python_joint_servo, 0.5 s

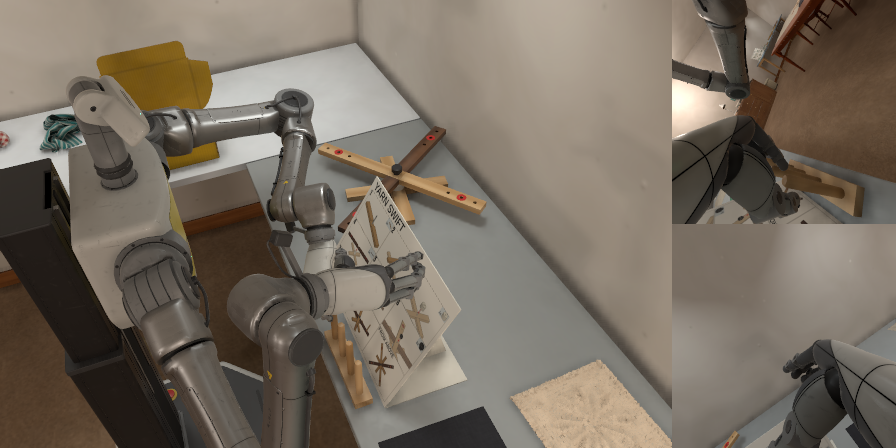R joints 13 63 55 129 -95 91 -92, 422 -370 456, 53 73 -43, 81 -59 0, 104, tips 9 -10 133, 25 112 135, 7 113 135, -11 113 131. L joints 76 28 -82 128 60 -40 -13, 389 -186 128, 25 -33 -91, 60 79 -12, 17, tips 15 -28 134, 17 -75 135, 7 -47 80, -11 -44 71. Torso joints 685. Base. Camera 183 -953 1125, 21 70 -69, 94 -34 -6
right.servo_j([0.221, 1.102, 0.956, 2.255, -1.658, 1.594, -1.614])
right.gripper.move(0.104)
right.move_thumb(0.009, -0.010, 0.133)
right.move_index(0.025, 0.112, 0.135)
right.move_middle(0.007, 0.113, 0.135)
right.move_ring(-0.011, 0.113, 0.131)
left.servo_j([1.322, 0.487, -1.423, 2.228, 1.053, -0.694, -0.223])
left.gripper.move(0.017)
left.move_thumb(0.015, -0.028, 0.134)
left.move_index(0.017, -0.075, 0.135)
left.move_middle(0.007, -0.047, 0.080)
left.move_ring(-0.011, -0.044, 0.071)
torso.move(0.685)
base.move(0.000, 0.000, 0.000)

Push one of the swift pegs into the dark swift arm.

left.servo_j([1.305, 0.483, -1.434, 2.222, 1.035, -0.691, -0.227])
left.gripper.move(0.006)
left.move_thumb(0.016, -0.035, 0.134)
left.move_index(0.017, -0.066, 0.136)
left.move_ring(-0.011, -0.044, 0.072)
